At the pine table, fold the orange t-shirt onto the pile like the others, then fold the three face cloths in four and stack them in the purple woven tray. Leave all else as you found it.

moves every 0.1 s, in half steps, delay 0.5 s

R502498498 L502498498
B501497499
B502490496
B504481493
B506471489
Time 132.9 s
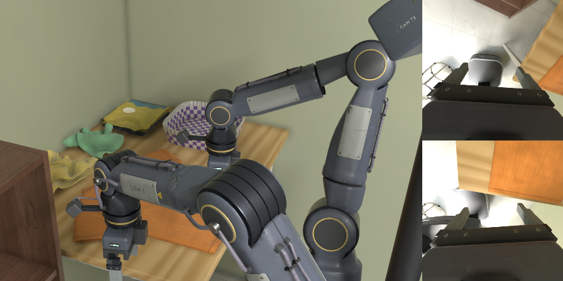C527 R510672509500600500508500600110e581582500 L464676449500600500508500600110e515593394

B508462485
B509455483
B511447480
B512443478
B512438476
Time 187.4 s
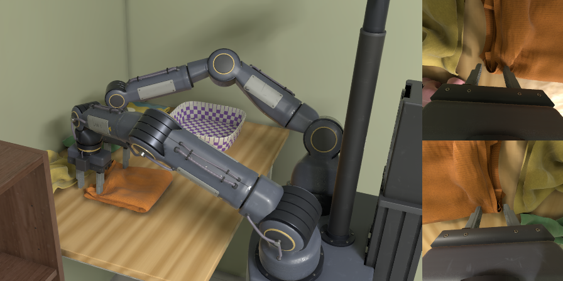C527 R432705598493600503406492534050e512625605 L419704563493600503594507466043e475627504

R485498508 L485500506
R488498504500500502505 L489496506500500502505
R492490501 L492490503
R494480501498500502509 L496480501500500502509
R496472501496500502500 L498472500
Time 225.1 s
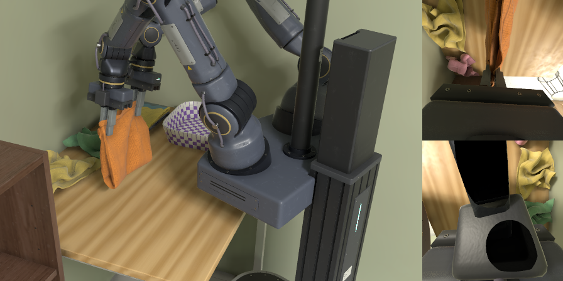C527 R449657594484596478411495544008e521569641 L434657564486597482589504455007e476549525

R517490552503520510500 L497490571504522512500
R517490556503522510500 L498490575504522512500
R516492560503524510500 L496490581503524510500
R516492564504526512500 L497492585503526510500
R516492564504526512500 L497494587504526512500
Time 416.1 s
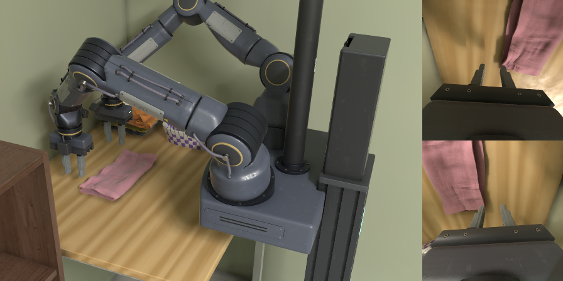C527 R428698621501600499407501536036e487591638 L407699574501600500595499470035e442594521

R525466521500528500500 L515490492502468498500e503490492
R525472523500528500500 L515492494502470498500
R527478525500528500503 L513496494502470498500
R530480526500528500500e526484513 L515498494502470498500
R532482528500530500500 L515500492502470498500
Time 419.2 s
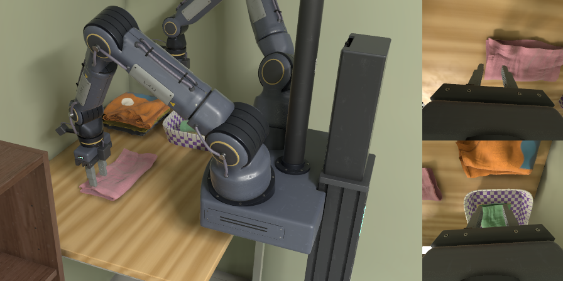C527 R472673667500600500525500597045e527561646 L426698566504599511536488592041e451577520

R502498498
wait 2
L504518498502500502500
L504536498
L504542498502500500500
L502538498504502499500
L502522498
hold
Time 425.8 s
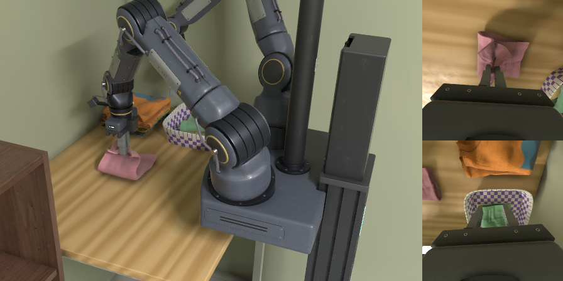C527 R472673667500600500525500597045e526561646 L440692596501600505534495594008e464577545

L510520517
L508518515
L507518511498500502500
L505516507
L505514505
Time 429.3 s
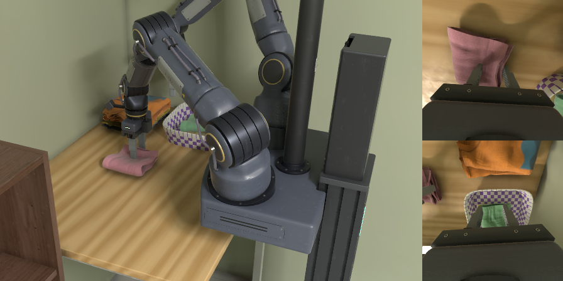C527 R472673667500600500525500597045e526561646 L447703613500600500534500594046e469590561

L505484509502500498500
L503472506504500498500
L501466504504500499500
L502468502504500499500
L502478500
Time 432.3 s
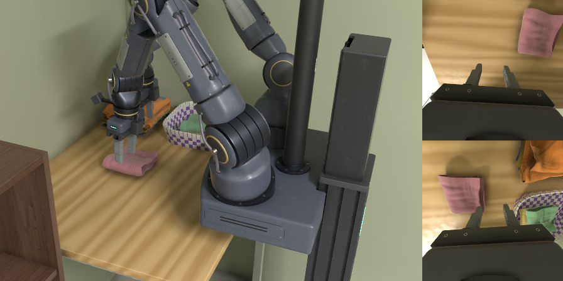C527 R451682624503600508533492594048e502564626 L446677562493600503543500590048e474555520

R479530450506502499500 L497496434499504504500
R485522466504500499500 L500496454
R491514477502500500500 L500496472500502502500
R497506490 L502498486
L501500496500500500503
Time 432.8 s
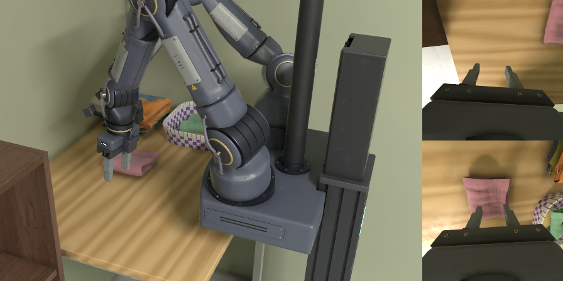C527 R443691604505599515534484593048e487573609 L444676537489599505548501588058e478551503

hold
L502498502
R502498500
hold
hold
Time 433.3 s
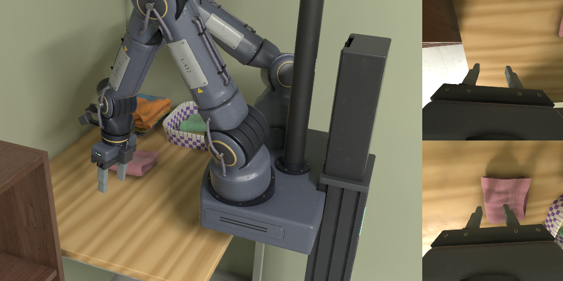C527 R439697595507598518535481592048e482579601 L444675525487599505550502587058e480549495

hold
hold
R502498504 L502498502
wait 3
R502518500
R502536500e484528500
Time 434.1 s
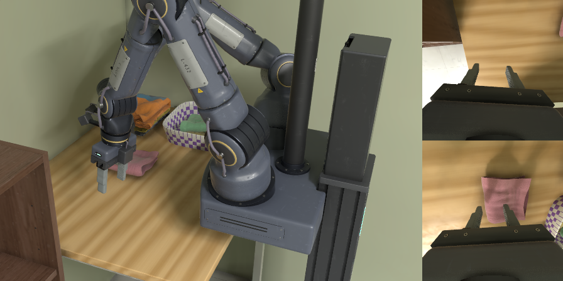C527 R439697595506598518535481592048e482579601 L444675525488599505550502587061e480549495

R502542502e482532500
R502538502500498500500e484528498
R502522502e490518497
R502506500e496508501
hold
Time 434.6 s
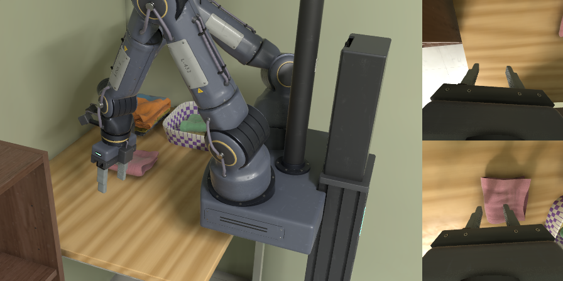C527 R439699596506598518535481592048e481580601 L444675526488599505550502587061e480549495

hold
hold
R502504500
R502508500
R502508502
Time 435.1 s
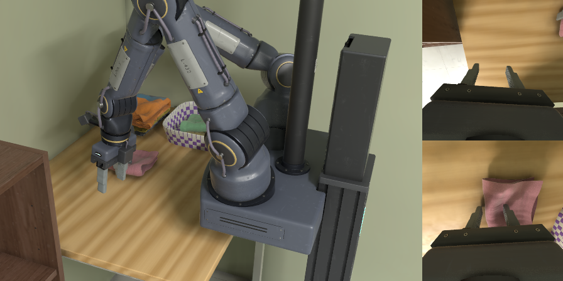C527 R439706596507598518534481592048e478585600 L444675526488599505550502587061e481550495

R502506502
hold
hold
R502502500
hold
R502504502
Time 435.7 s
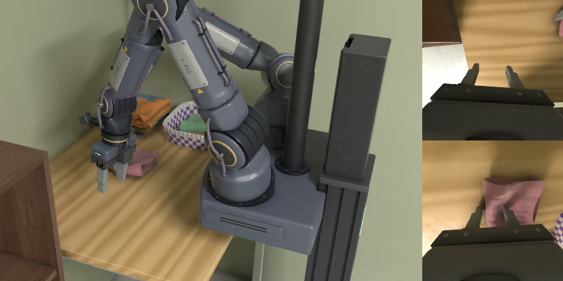C527 R439708596507598518534481592048e478586600 L444675526488599505550502587061e481550495

hold
hold
R502502500
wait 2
R502502502500500500495
R502502504
R503504506498500500490
R505504507
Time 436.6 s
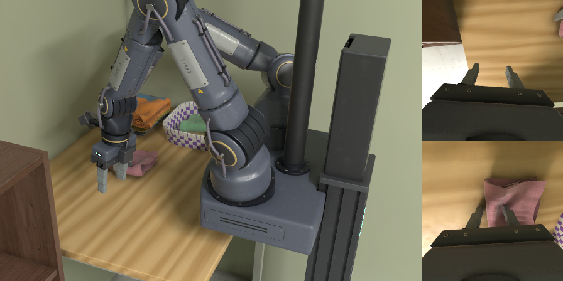C527 R439708596507598519534480592048e478587600 L444675526488599505550502587061e481550495

R505504507500500502487
R504504503
R504504503498500500495
R505506505
R505506505498500500494
R505504507
R505506507500500500493
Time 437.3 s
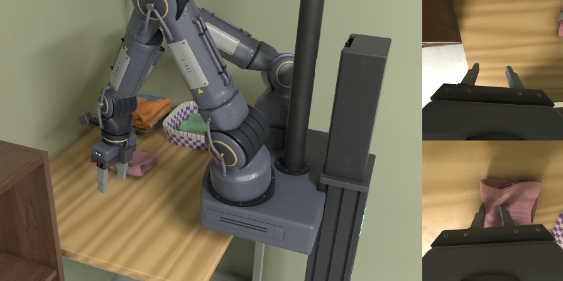C527 R439708597506598519535480592033e478586600 L444675526488599505550502587061e480550495

R505506507
R505506505498500500494
R507506507
R507506507500500500492
R507506507500500500493
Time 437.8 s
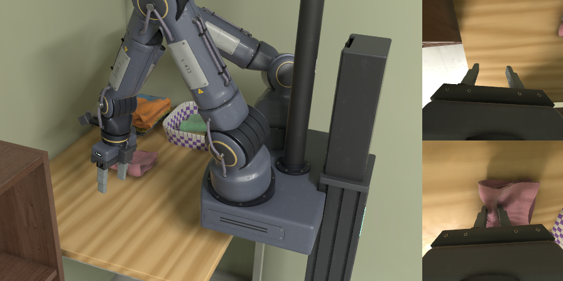C527 R439708598507598519535480592020e478586601 L444675526488599505550502587061e480550495

R504506503500500500495
R504504501500500500495
R504506501500500500495
R504506501
R504504501500500500495
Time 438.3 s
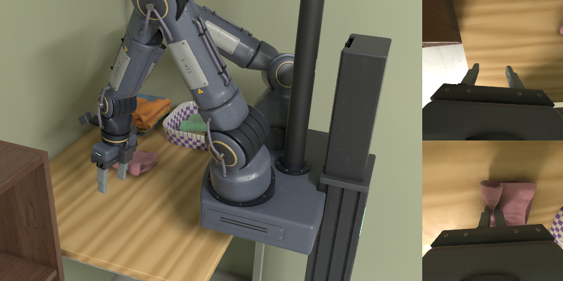C527 R440708600506598519535480592011e478585602 L444675526488599505550502587061e480550495

R504504501498500500495
R504506499498498500495
hold
hold
hold
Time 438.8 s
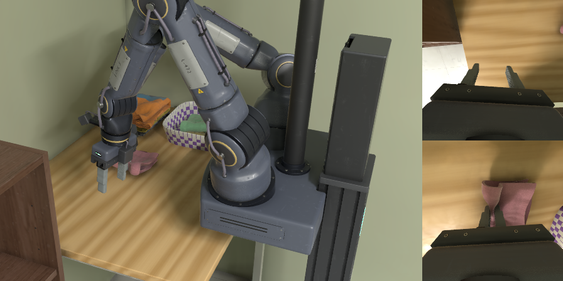C527 R440707600506598519535480592010e478585602 L444675526488599505550502587061e481550495

hold
R504498501500500500500
R504494503502500498500
R506490503504500498500
R507480505504500498500
R507472507506500497500
R507466509506500497500
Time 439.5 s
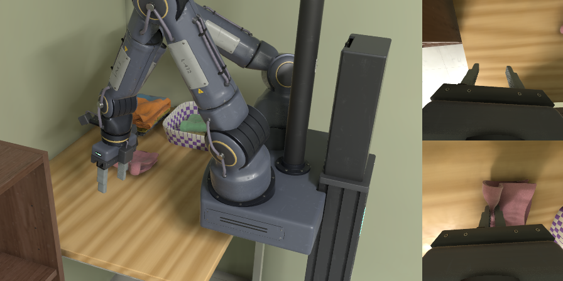C527 R440707600506598518534481592010e479585602 L444675526488599505550502587061e481550495

R507456509510500497500
R510444513513500494500
R512434515517500494500
R514428518517498494500
R515428520515498494500
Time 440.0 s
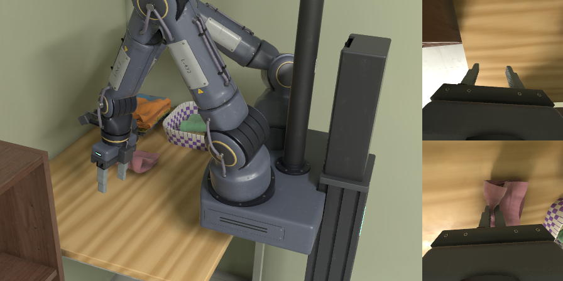C527 R441703601508597522534477591009e480582602 L444675526488599505550502587061e481550495

R519432524513498494500
R524440529509500495500
R528448533506500497500
R535454540504498498500
R540456543504498498500
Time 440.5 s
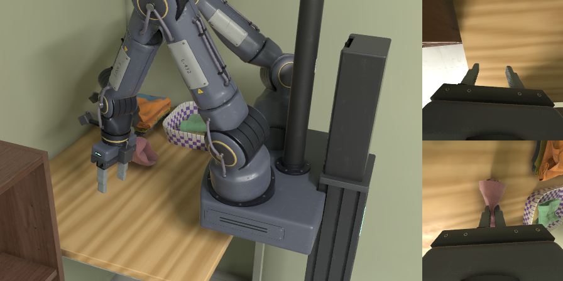C527 R444686605512593534532464588009e486573598 L444675526488599505550502587061e481550495

R547458548
R549464550502500498500
R551474552504500498500
R551484552
R552490556
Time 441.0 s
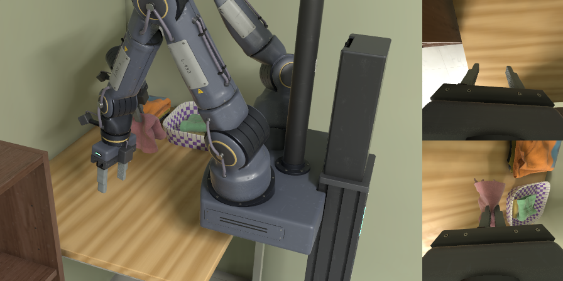C527 R451671614514591540530458586009e496563601 L444675526488599505550502587061e481550495

R554494558504498498500
R558496561
R559496563
R561496565504500498500
R561498565
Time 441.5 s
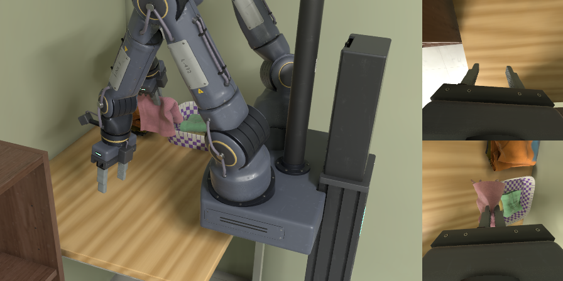C527 R464664628515590541529456585009e508554609 L444675526488599505550502587061e481550495

R561498565
R559498565504498499500
R552498562
R546498559
R544502557502498498500
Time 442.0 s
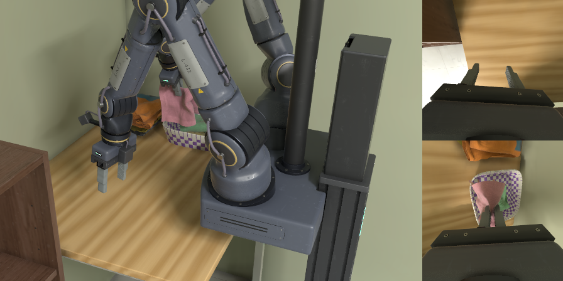C527 R479663646516589543528454585009e518550616 L444675526488599505550502587061e481550495

R542510557
R537516554
R535520552
R527518541500498498500
R520512528
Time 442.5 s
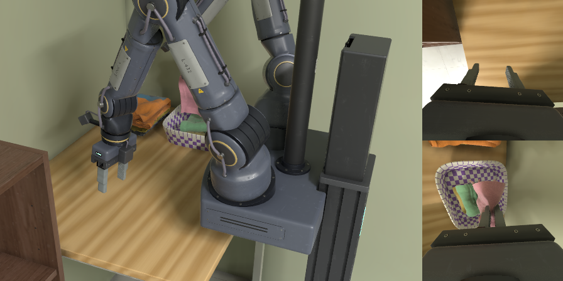C527 R493663663516588544527453584009e528548622 L444675526488599505550502587061e481550495

R510506513
hold
hold
hold
R500498498502498500500
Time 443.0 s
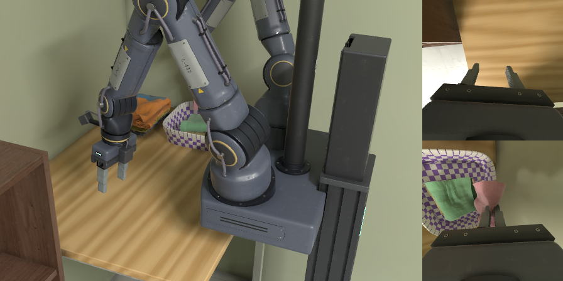C527 R502668677517588544525454585009e529550628 L444675526488599505550502587061e480550495

hold
hold
R502498500
hold
hold
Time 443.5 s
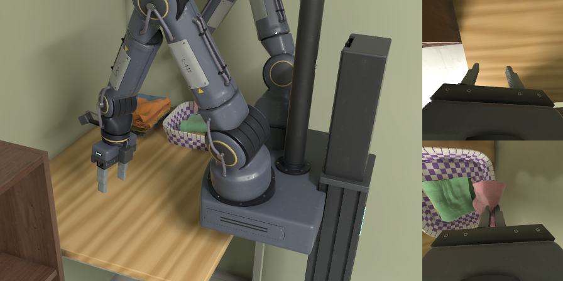C527 R503669678517588544525453585009e528551628 L444675526488599505550502587061e480550495

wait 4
R502504500
R502508500
R502516500
R502520500
R502520500502500502500
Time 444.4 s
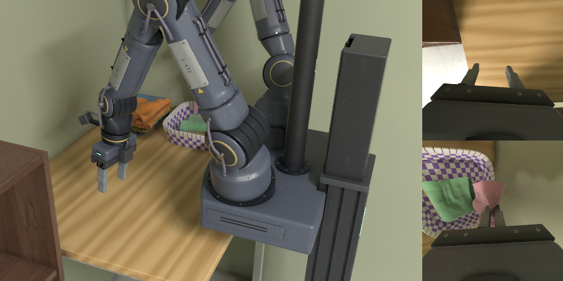C527 R503668678516588544524453585009e528551628 L444675526488599505550502587061e480550495

R502516500
R499512492
R496510484500498500500
R493506475498498500500
R490506467
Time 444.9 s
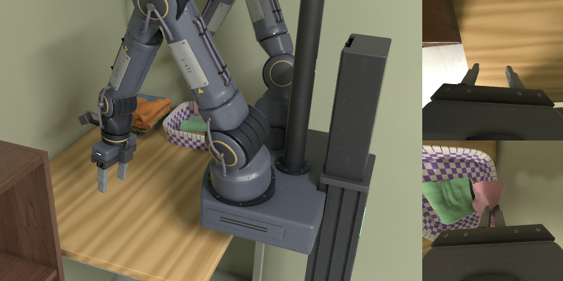C527 R502672678516588544524453585009e524552629 L444675526488599505550502587061e480550495

R487506463498500500500
R487508463496500502500
R489510465494500503500
R492514467492500503500
R490518469492498503500
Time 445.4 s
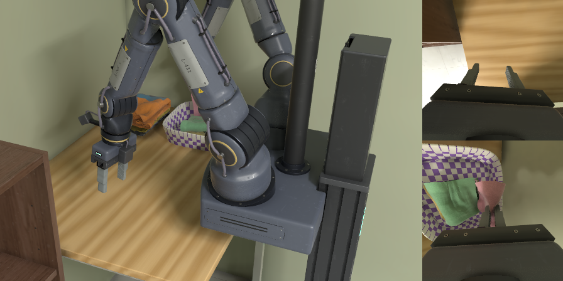C527 R501676674515589544525454585009e521554628 L444675526488599505550502587061e481550495

R490520469490498503500
R490522471490500503500
R493520475490500503500
R495522478488500504500
R496524482488500504500
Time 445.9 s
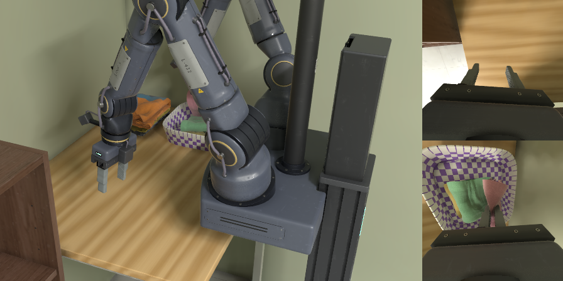C527 R498679665513591539526459587009e518554626 L444675526488599505550502587061e480550495

R496526484489500506500
R496528484489500506500
R498526486490498503500
R499522490492500503500
R499516492492500503500
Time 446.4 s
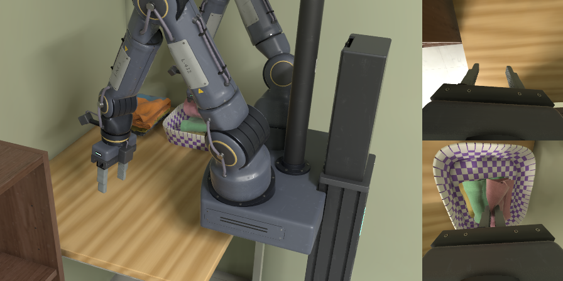C527 R496685658511594532527466590009e514556628 L444675526488599505550502587061e480550495

R499512494494500503500
hold
hold
R502500498500500500500
hold
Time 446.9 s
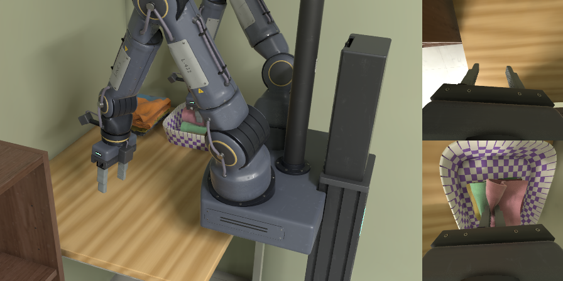C527 R494693655508597523528475593009e511560631 L444675526488599505550502587061e481550495

hold
hold
hold
hold
R504500498
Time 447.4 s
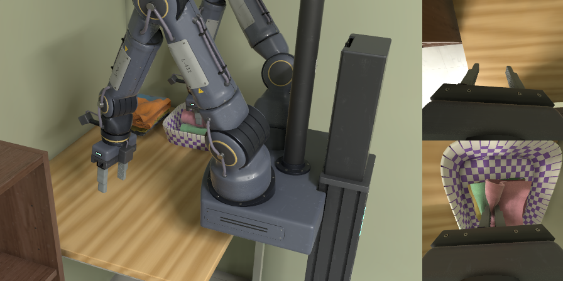C527 R494694654508597522528477593009e510561632 L444675526488599505550502587061e481550495

hold
R502500498
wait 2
R502502498498500500510
R499502496498500500513
R499502496
R499502494498500502522
R499502492
R501500492498500500517
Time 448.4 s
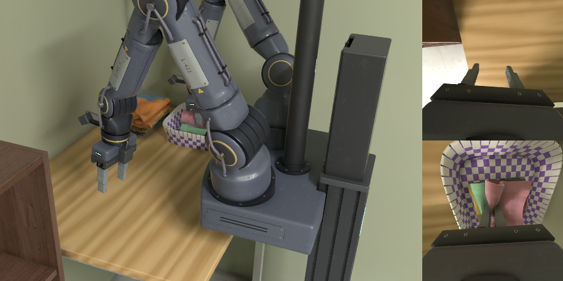C527 R494694654508597522528476593009e510562632 L444675526488599505550502587061e481550495

R499498490
R498498488498500500509
R498496488
R499494490496500502500
R497484492494502503500
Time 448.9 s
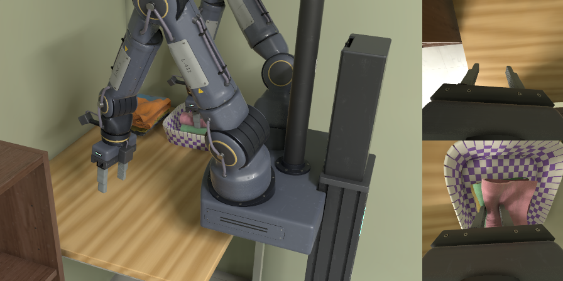C527 R494695653507597521528478593038e509562632 L444675526488599505550502587061e481550495

R498472496494502503500
R498458496492502503500
R497450494490502503500
R490444497489504506500
R482442498487504506500
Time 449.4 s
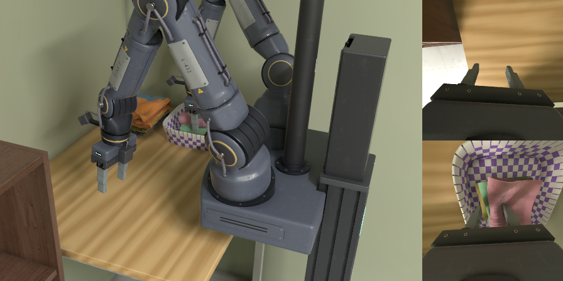C527 R493694650506598519528480594050e510561632 L444675526488599505550502587061e481550495

R476440501487504506500
R472440502487504506500
R476452501488502504500
R482466500492502503500
R490482501
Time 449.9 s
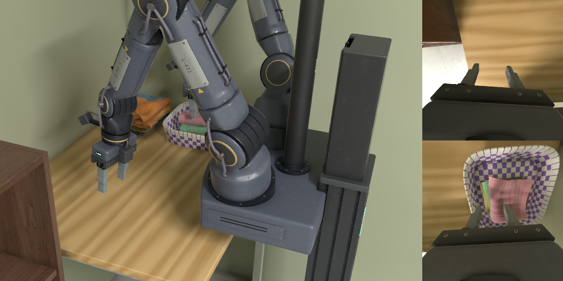C527 R491681649503599510531490594050e526555636 L444675526488599505550502587061e481550495

R498494500498500500500
hold
hold
R494494489500506502506
R485488478501512506512
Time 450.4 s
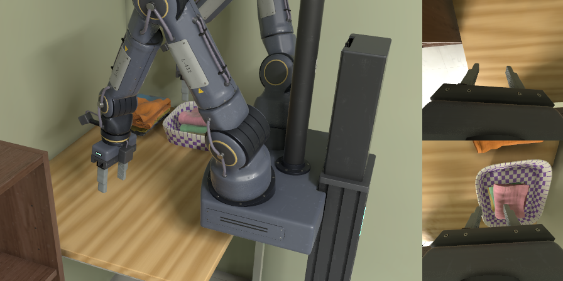C527 R484668650499600500534500594050e536552636 L444675526488599505550502587061e480550495

R480482468501518508500
R477480463501520510517
R473478459501522510500
R471478459501524510509
R468476456502526512500
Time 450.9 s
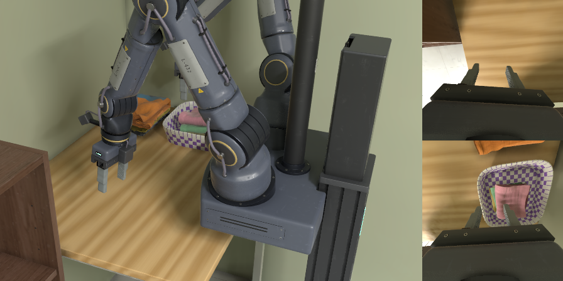C527 R483668648499600499537501593050e536552636 L444675526488599505550502587061e480550495

R468476454502526512506
R470476455500524512500
R470478457500524512506
R473480461501522510500
R475480463501520508506
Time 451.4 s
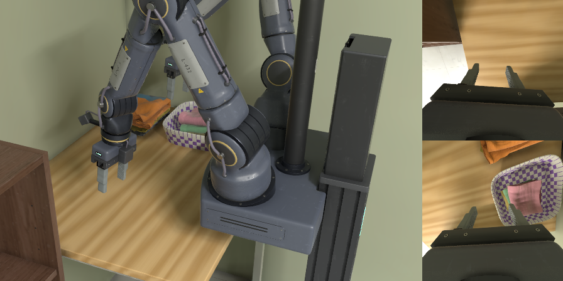C527 R475662638490599502555504584073e538550632 L444675526488599505550502587061e480550495

R478482469501518508500
R483486474501516508500
R492492485
hold
hold
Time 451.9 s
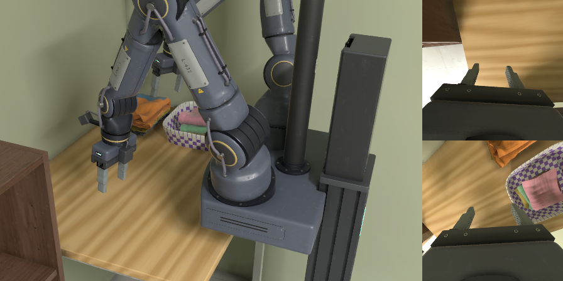C527 R467656627481598506571510569090e538547626 L444675526488599505550502587061e480550495

hold
hold
hold
hold
hold
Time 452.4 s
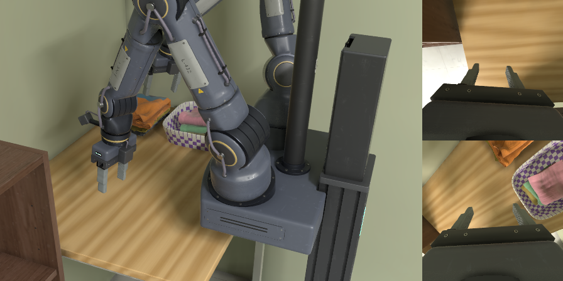C527 R464654622477597509577512563091e537547624 L444675526488599505550502587061e480550495

hold
hold
hold
hold
hold
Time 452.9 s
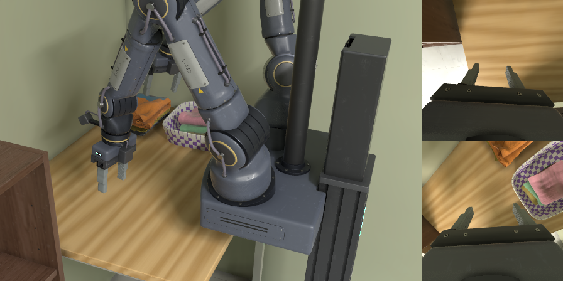C527 R464654622477597509577512563091e537547624 L444675526488599505550502587061e480550495

done
